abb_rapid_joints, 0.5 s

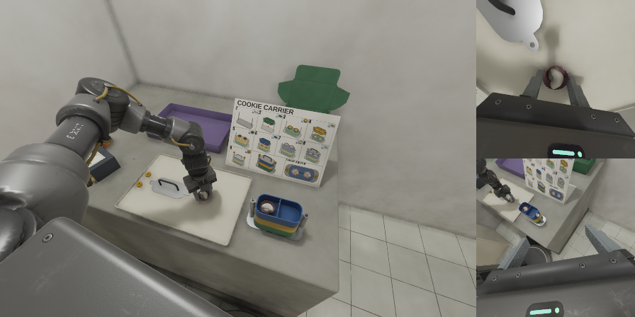R joints 110 81 -79 136 -63 16 -73, 433 -313 426, 45 55 -71, 77 -63 0, 110. L joints 84 43 -123 96 -53 -8 18, 474 353 24, 0 0 -100, 84 -55 0, 47. Torso joints 834. Base. Camera 123 34 711, 62 29 -73, 43 -90 0
T_ROB_R: MoveAbsJ [109.9,81.0,-79.2,135.6,-62.6,16.4,-72.8], vmax, fine, tool0;
T_ROB_R: g_MoveTo 110.0;
T_ROB_L: MoveAbsJ [83.7,43.3,-122.8,96.5,-53.4,-8.2,18.4], vmax, fine, tool0;
T_ROB_L: g_MoveTo 46.9;
Set_torso [834.5];
Set_base [0.0,0.0,0.0];

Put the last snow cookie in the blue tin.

T_ROB_R: MoveAbsJ [109.8,81.1,-79.3,135.6,-62.4,16.3,-73.0], vmax, fine, tool0;
T_ROB_L: MoveAbsJ [92.3,45.6,-122.0,104.4,-60.1,-5.4,23.4], vmax, fine, tool0;
T_ROB_L: g_MoveTo 45.3;
Set_torso [835.6];
